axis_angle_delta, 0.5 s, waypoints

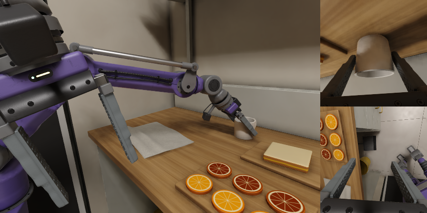R 394 -30 182, 21 15 -97, -77 -58 -26, 80. L 734 461 36, 61 20 -77, -31 95 0, 80. Camera 505 -206 310, -14 96 -25, 99 13 -7

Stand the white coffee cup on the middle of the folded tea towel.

right position: 0.0 0.0 0.0
left position: -0.1 0.0 0.2; rotation: 0.16 -0.68 -0.71 0.1; gripper: 6.2
